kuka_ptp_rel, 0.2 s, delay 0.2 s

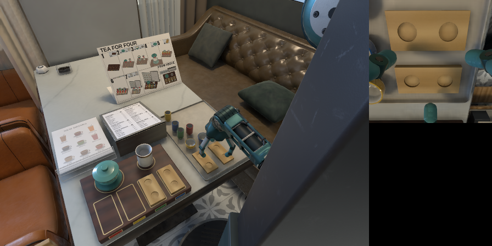R joints -38 -18 112 -20 -60 -147, 296 131 66, -1 0 -100, -98 -18 1, 90, tips 0 -53 152, 47 27 152, -46 26 152. Torso joints 764. Base. Camera -259 191 726, 72 8 -69, 13 -99 2

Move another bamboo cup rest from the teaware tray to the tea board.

PTP_REL {A1 3.75, A2 0.74, A3 -2.16, A4 2.61, A5 2.16, A6 -4.20}
GRIP(90.3)
